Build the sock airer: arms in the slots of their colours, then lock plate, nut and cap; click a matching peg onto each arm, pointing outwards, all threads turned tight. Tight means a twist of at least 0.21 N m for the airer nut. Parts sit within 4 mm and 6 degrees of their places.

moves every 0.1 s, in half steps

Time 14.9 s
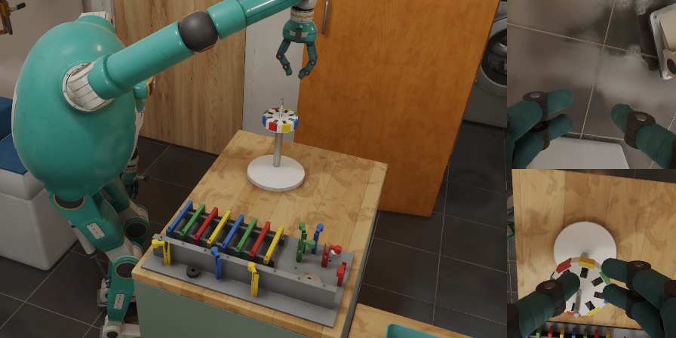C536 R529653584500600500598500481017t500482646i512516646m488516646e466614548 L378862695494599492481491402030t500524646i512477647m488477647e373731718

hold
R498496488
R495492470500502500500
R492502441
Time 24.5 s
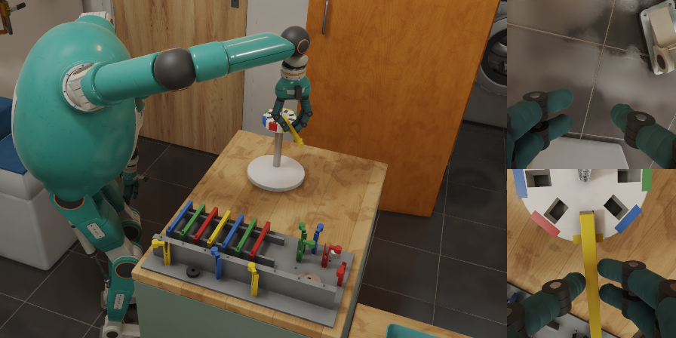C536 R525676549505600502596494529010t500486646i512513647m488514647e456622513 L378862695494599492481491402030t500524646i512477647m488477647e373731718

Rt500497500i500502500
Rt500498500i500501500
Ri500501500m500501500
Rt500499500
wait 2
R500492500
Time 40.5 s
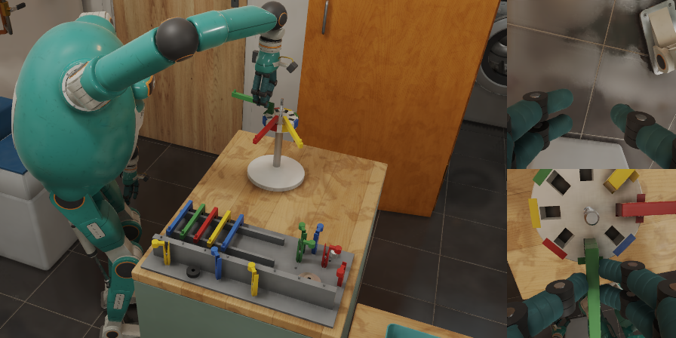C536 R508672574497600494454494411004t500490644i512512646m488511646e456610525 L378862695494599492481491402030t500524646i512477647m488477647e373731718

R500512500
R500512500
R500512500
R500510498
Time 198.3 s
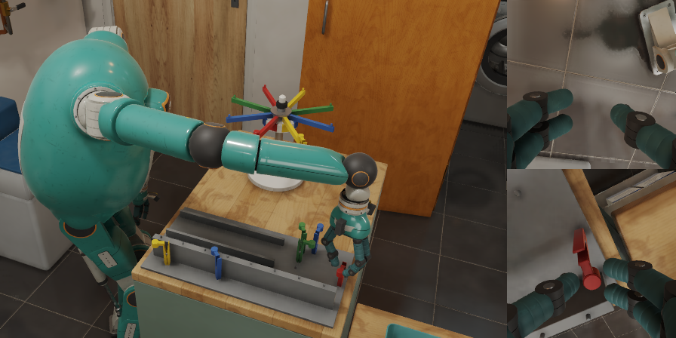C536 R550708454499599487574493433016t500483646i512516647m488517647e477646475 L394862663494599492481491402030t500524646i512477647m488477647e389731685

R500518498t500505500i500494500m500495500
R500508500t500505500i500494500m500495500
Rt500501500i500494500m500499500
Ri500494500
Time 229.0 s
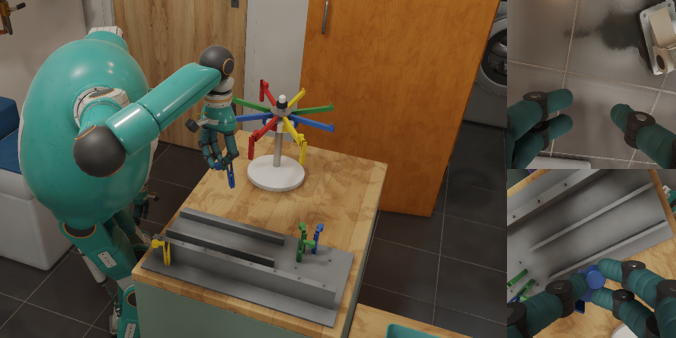C536 R481670497505599490423510563001t500490644i512513647m488505645e428634449 L394862663494599492481491402030t500524646i512477647m488477647e389731686

R504490568486402502500
R504490568486400502500
R504490568486400502500e551474526
R504490568486400502500e546468529
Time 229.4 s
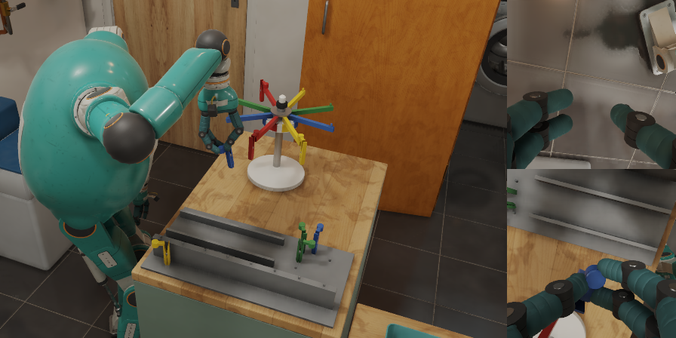C536 R482668512513598486401512494001t500490644i512513647m488505645e441629454 L394862663494599492481491402030t500524646i512477647m488477647e389731685

R503488566486400500500e544472529
R503492566486400502500e544478529
R505490566488402502500
R505490566488400502500
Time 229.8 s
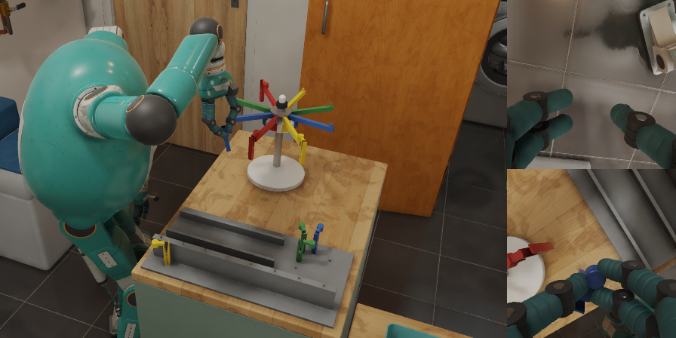C536 R483665526521597488431507428001t500490644i512513647m488505645e450624461 L394862663494599492481491402030t500524646i512477647m488477647e389731685

R503490566488400502500
R503490566487400504500i500470483
R505490564487400504500e536486534
R505490564489400504500
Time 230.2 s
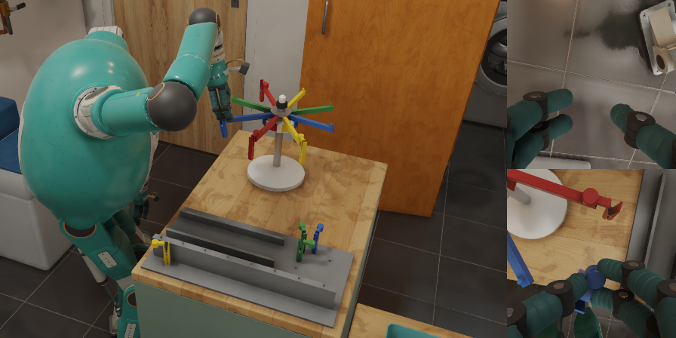C536 R483663540525597496498496400001t500490644i512512647m488505645e459620468 L394862663494599492481491402030t500524646i512477647m488477647e389731685

R503490564491400506500
R505490564491404508500
R506490556492416510500
R506492544492432510500e533498537
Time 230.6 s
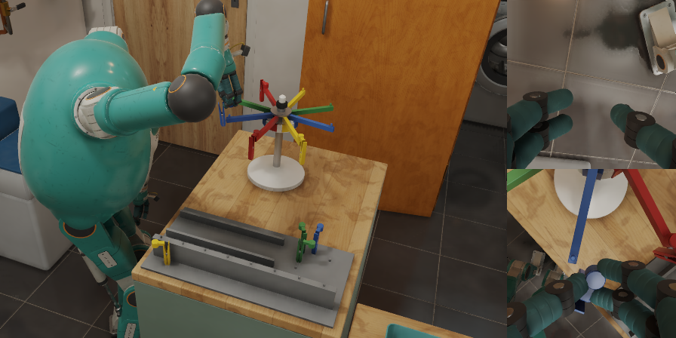C536 R484661553518598503560492420001t500490644i512512647m488505645e467620477 L394862663494599492481491402030t500524646i512477647m488477647e389731686

R503496528494454511500e523500528
R503498516496474511500e516500520
hold
R500500502
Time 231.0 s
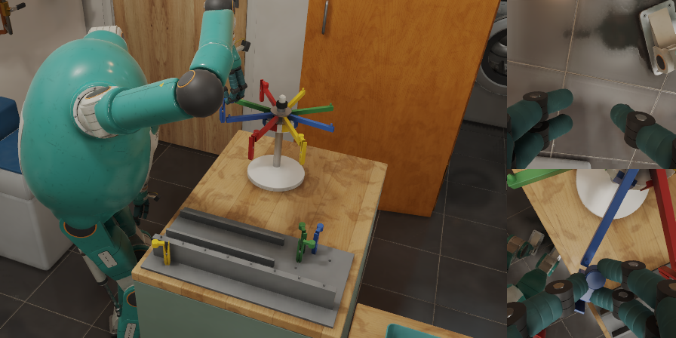C536 R484661557512599503573493432001t500490644i512512647m488505645e471620481 L394862663494599492481491402030t500524646i512477647m488477647e389731685

R500500500500500500500
hold
R500500500
R498502500t500527484m500481490
R496512503496502503500
R497524505495506505500
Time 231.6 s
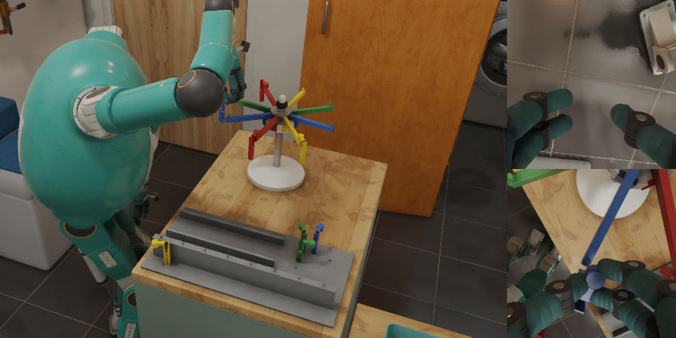C536 R484662557512599502573493432002t500490644i512512647m488505645e471620482 L394862663494599492481491402030t500524646i512477647m488477647e389731685

R499532504495504505500
R498532502
R500528500
R500522500
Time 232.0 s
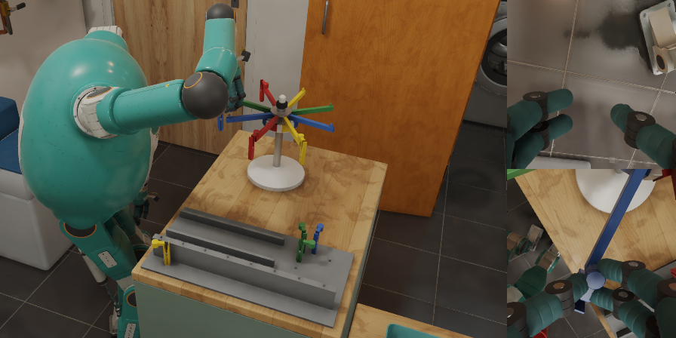C536 R483668557509600500572493431002t500490644i512512647m488505645e474622483 L394862663494599492481491402030t500524646i512477647m488477647e389731685

R500518500
R500514500
R500510500
R502508500
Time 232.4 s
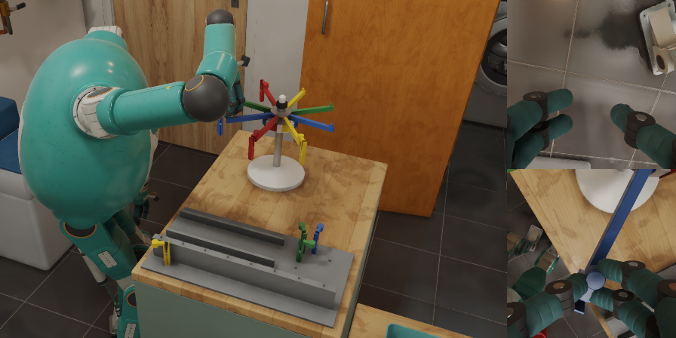C536 R483671557510600500572493431001t500490644i512512647m488505645e474623483 L394862663494599492481491402030t500524646i512477647m488477647e389731685

hold
hold
hold
R502510500i500469482
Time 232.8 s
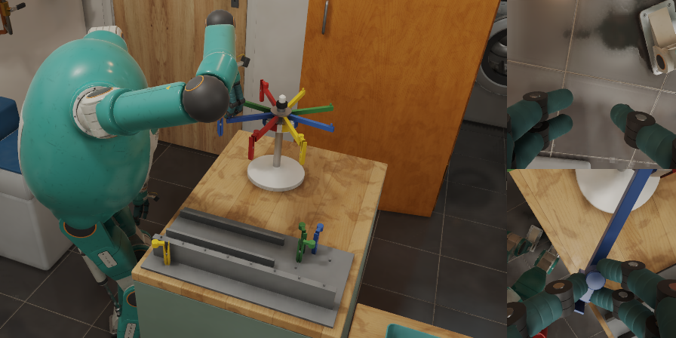C536 R483672557510600500572493431001t500490644i512512646m488505645e474624483 L394862663494599492481491402030t500524646i512477647m488477647e389731685

R502516500
R502518500
R504522499
R504524497
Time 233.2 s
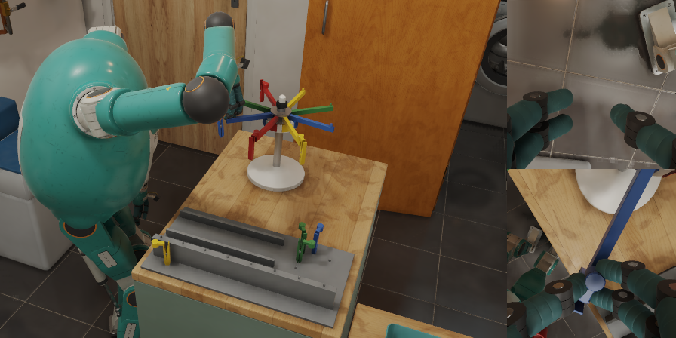C536 R483673557510599500572493431001t500490644i512511646m488504645e474624482 L393862663494599492481491402030t500524646i512477647m488477647e389731685

R504526497t500529482i500474488m500480489
hold
R502520500
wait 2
R502514500
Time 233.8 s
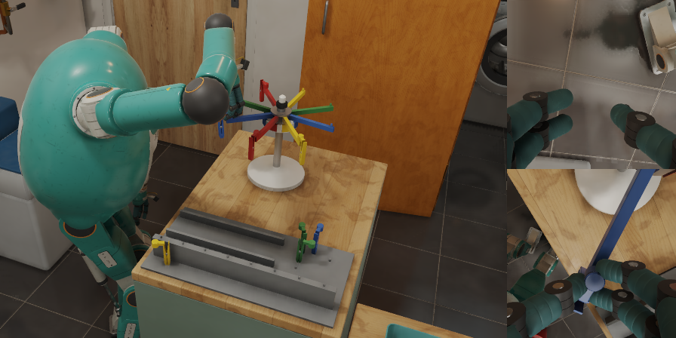C536 R483674557511599500571493430001t500489644i512511645m488504645e474625482 L393862663494599492481491402030t500524646i512477647m488477647e389731685

R502506500
R502500498
R502496498
R502496500
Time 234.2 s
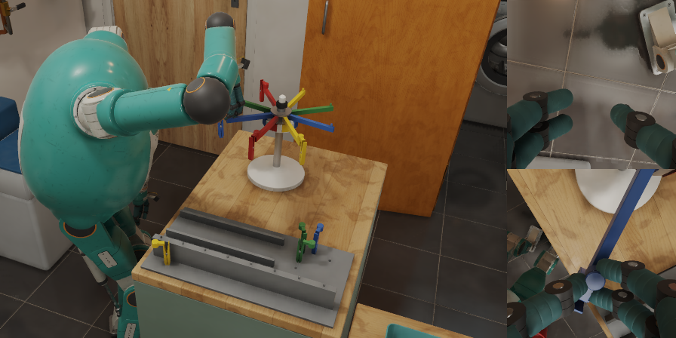C536 R483673557510600500572493431001t500490644i512512647m488504645e474624483 L394862663494599492481491402030t500524646i512477647m488477647e389731685

hold
Ri500473486m500480488
hold
R502498500500498500500
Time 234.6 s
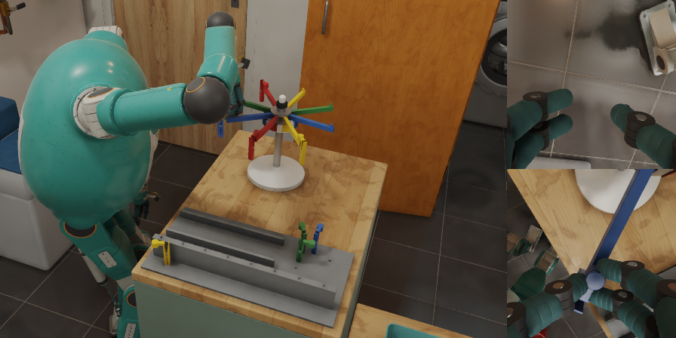C536 R483673557510600500572493431001t500490644i512512647m488504645e474624483 L394862663494599492481491402030t500524646i512477647m488477647e389731685

R502498500502494502500
R502500500503492506500t500523488i500479490m500484492
Rt500508497i500492498m500495498
Rt500499500i500501500m500501500
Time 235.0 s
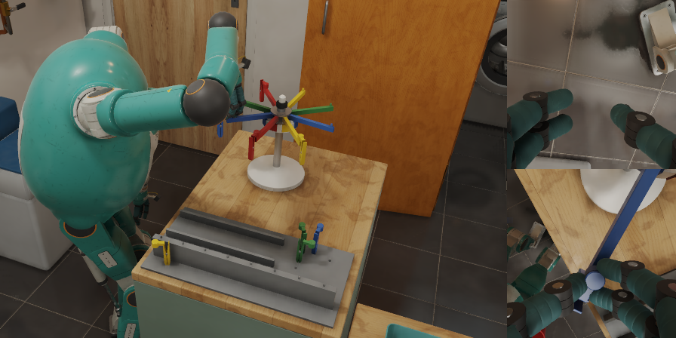C536 R483673557507600501575496434003t500489645i512513647m488505645e474625482 L394862663494599492481491402030t500524646i512477647m488477647e389731685

Rt500498500i500502500m500502500
Rt500497499i500503499m500503499
Rt500497500i500504500m500504500
Rt500493500i500506499m500512501
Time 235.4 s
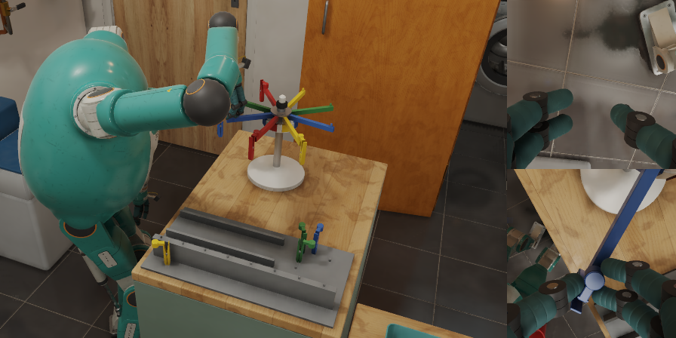C536 R483673557507600501575496434010t500485645i512516647m488508645e474625482 L394862663494599492481491402030t500524646i512477647m488477647e389731685

Rt500493501i500504500m500515502
Rt500496501m500510502
Rm500504501
R500500500
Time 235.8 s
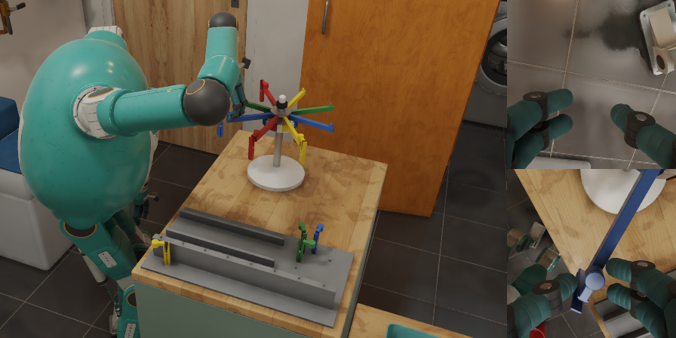C536 R483673557507600501575496434023t500480646i512519647m488520647e474625482 L394862663494599492481491402030t500524646i512477647m488477647e389731685

R502494500e496492499
R504486497
R502474498
R502462498500502500500t500501500i500499500m500499500
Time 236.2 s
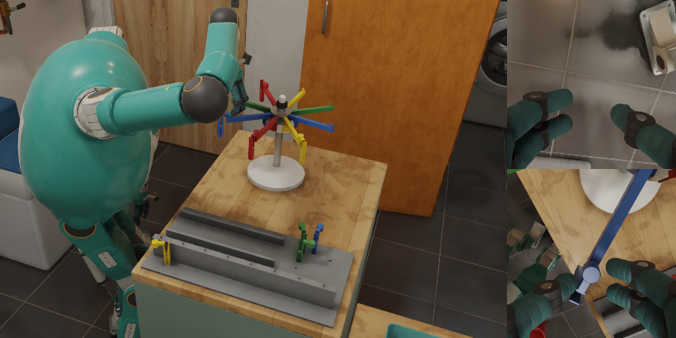C536 R484668557507600501574495433022t500480646i512519647m488519647e473623482 L394862663494599492481491402030t500524646i512477647m488477647e389731685

R512442488500518500500
R525428471500538502500m500499500
R540444452500564502500i500499500
R554476438500586502500e475492474
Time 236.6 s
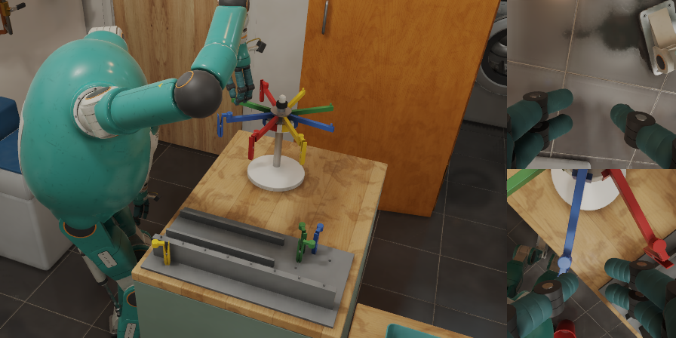C536 R491656550506600499547496412020t500481646i512518647m488519647e470620481 L394862663494599492481491402030t500524646i512477647m488477647e389731685

R559502431500596502500
R561516430500598502500
R561528432500596502500
R561532432500596502500
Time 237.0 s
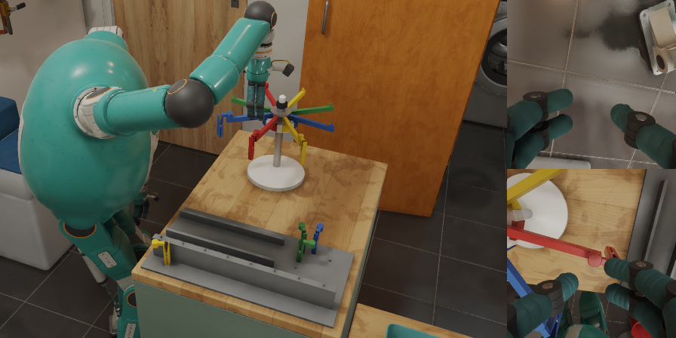C536 R504660535503600497477497403020t500481646i512518647m488518647e467622475 L394862663494599492481491402030t500524646i512477647m488477647e389731685

R559536431500596502500e490514479
R559540431500596500500e489512482
R561544430502596500500e493514483
R561548432502596500500
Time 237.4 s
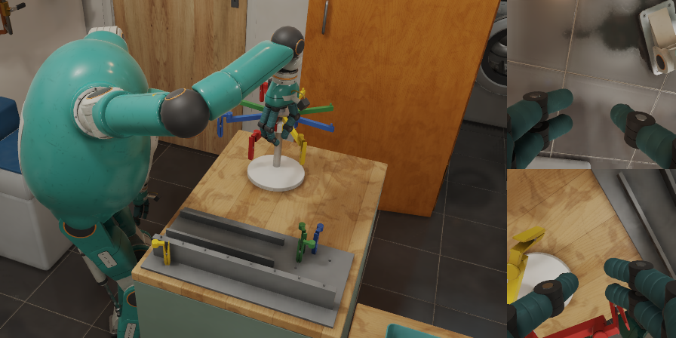C536 R517669520499600497418498442020t500481646i512518647m488518647e465625471 L394862663494599492481491402030t500524646i512477647m488477647e389731685

R561550430500596500500
R559552431500596498500
R559556433502596498500
R559560433502596498500
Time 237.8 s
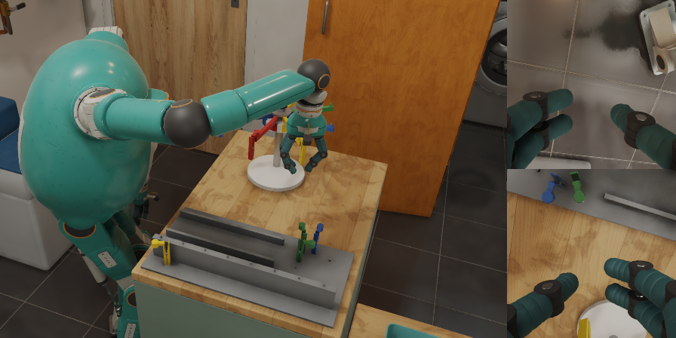C536 R530681506499600499400499510020t500481646i512518647m488518647e466630469 L394862663494599492481491402030t500524646i512477647m488477647e389731686

R559562433500596498500
R556564435500592498500e518516509
R547562445500576498500
R535554457500558498500
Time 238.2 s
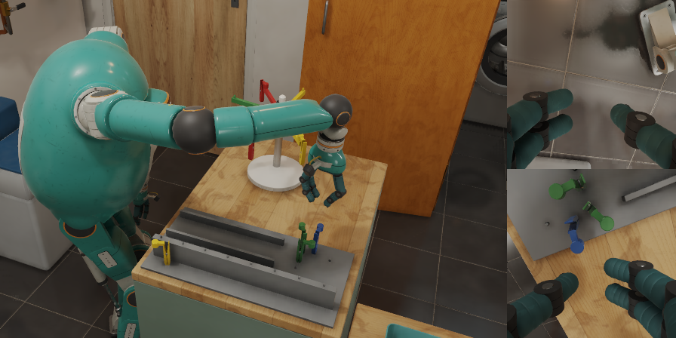C536 R542694493499600500424499566020t500481646i512518647m488518647e470634471 L394862663494599492481491402030t500524646i512477647m488477647e389731686

R522542474498536498500
R510526488498518498500
R504512497500506498500
hold
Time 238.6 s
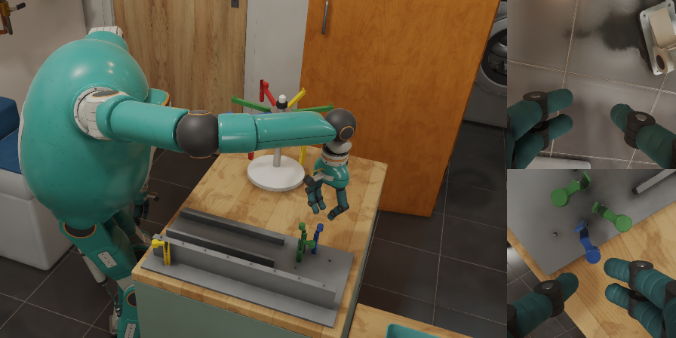C536 R544699491500600499434501575020t500481646i512518647m488518647e471637471 L394862663494599492481491402030t500524646i512477647m488477647e389731685

hold
hold
R498508502500496500500
R496518503500492500500
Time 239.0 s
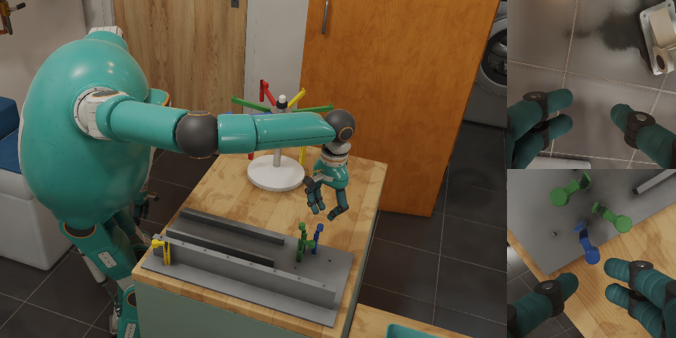C536 R544700491500600499432501574020t500481646i512518647m488518647e471637471 L394862663494599492481491402030t500524646i512477647m488477647e389731685

R498530500
R500538500
R500538500
R500528500500498500500t500504500i500495500m500495500
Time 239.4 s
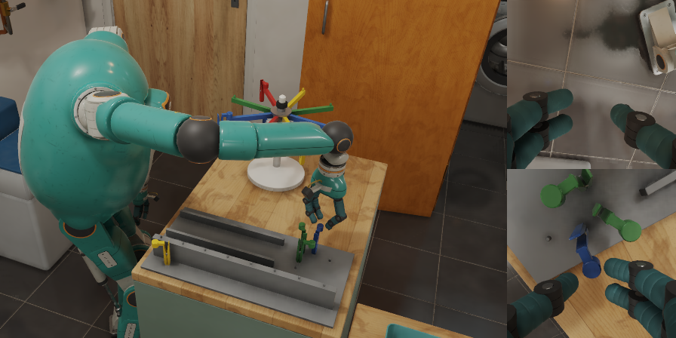C536 R544708491500600500431500572020t500481646i512518647m488518647e471640471 L394862663494599492481491402030t500524646i512477647m488477647e389731685

R500518500t500505500
R500512500500500500500t500505500i500494500m500494500
Rt500505500i500494500m500494500
Rt500501500i500499500m500494500
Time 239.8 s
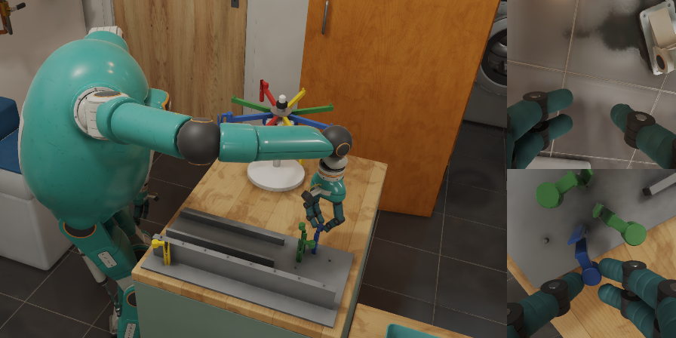C536 R544709491500600500431500572010t500486646i512514648m488512647e472641471 L394862663494599492481491402030t500524646i512477647m488477647e389731685

Rm500494500
Rt500499500m500494500
Rt500503499i500496499m500498499
Rt500508497i500492498m500496498
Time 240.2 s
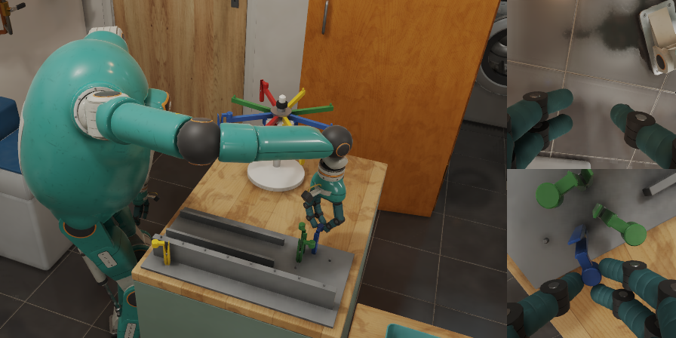C536 R544710491500600500431500572007t500486646i512514647m488506646e472641471 L394862663494599492481491402030t500524646i512477647m488477647e389731685

Rt500513495i500489496m500494496
Rt500514494i500488495m500493496
Ri500486494
Rt500510496m500497499
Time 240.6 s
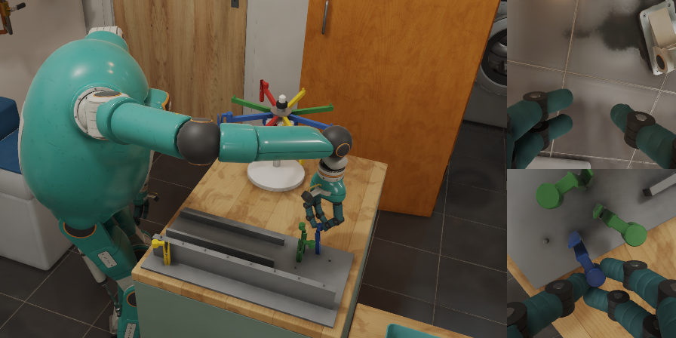C536 R544710491500600500431500572001t500490644i512515648m488500643e472641470 L394862663494599492481491402030t500524646i512477647m488477647e389731685

R500498502t500506498i500487495m500501501
R500484500t500502499i500490496m500504502
R500462500
R497430494500502500500
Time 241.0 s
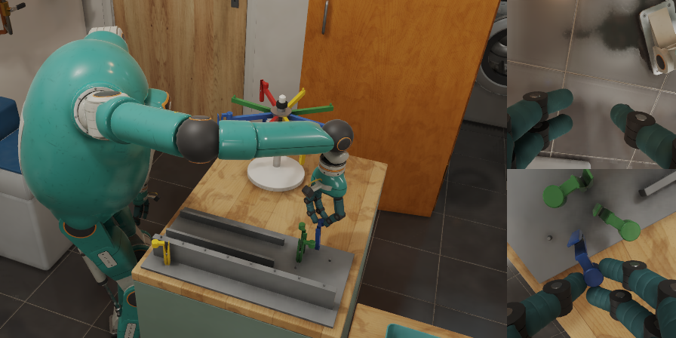C536 R544704491500600500431500572004t500488645i512514647m488503645e471639470 L394862663494599492481491402030t500524646i512477647m488477647e389731686

R492406487500506502500i500491497
R482398467502514502500
R472406446503522504500
R460438420505532505500
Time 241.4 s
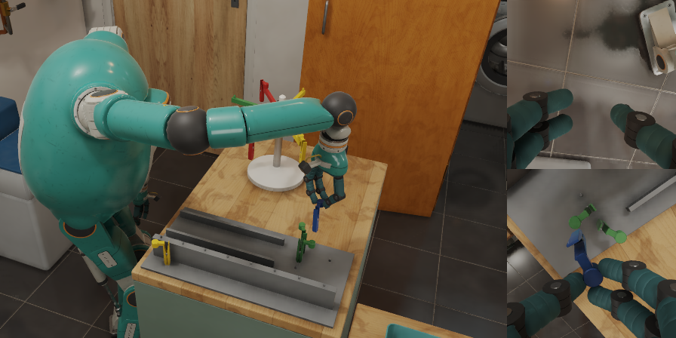C536 R539684482499600501440498580004t500487645i512513647m488504645e467634469 L394862663494599492481491402030t500524646i512477647m488477647e389731686

R451474403505538507500t500506498m500499500
R445508396505542507500t500507498i500491497
R446530398507542505500
R448548401507540503500t500506498
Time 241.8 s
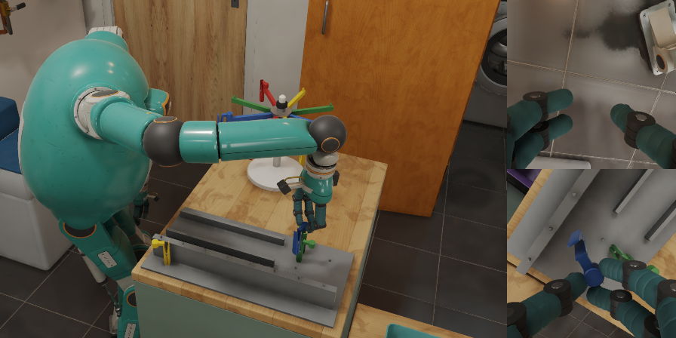C536 R528686460496600507468492594003t500488645i512514648m488503645e457635460 L394862663494599492481491402030t500524646i512477647m488477647e389731685

R454558411505536503500t500504498i500491497m500501500
R472566442503524504500
R490566475
R499552494500502500500e498506500
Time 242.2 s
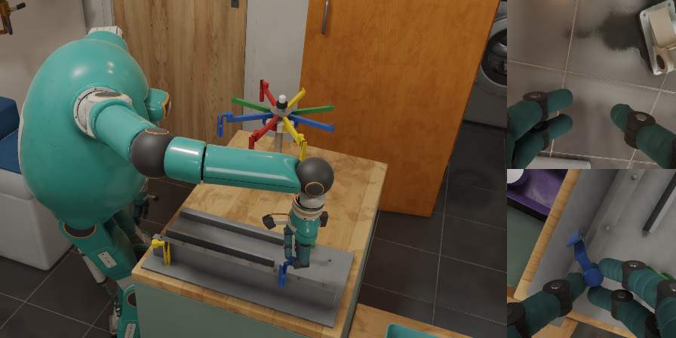C536 R523700450495599510482489598004t500488645i512514647m488504645e452638456 L394862663494599492481491402030t500524646i512477647m488477647e389731685

R500534500e498500500
R500514500
hold
R500500500
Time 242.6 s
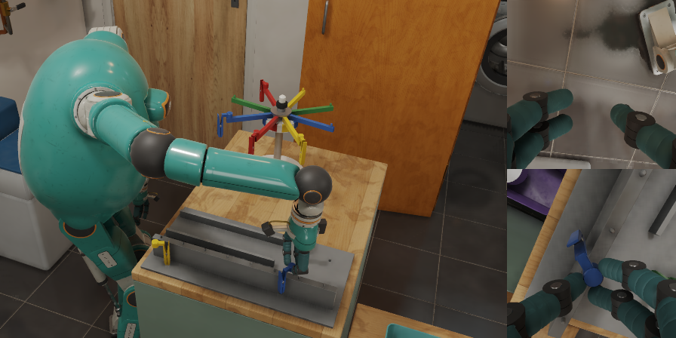C536 R523703449495599510482490598004t500488645i512514647m488504645e452638456 L394862663494599492481491402030t500524646i512477647m488477647e389731685

hold
hold
R500504502496500501500
R501508504492500503500
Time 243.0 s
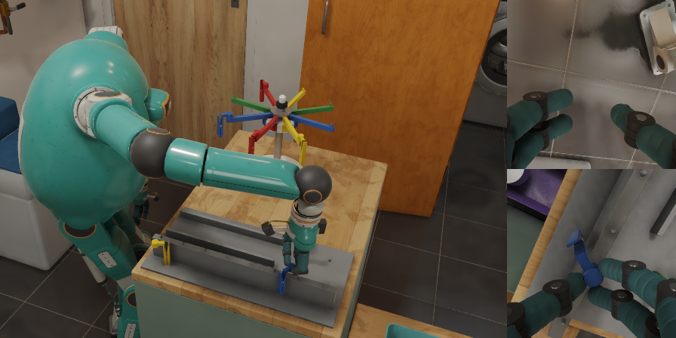C536 R523704450495600508482491598004t500488645i512514647m488504645e452638455 L394862663494599492481491402030t500524646i512477647m488477647e389731685

R501510506490500504500t500504499i500492497
R500510502
R498512500
R498514500
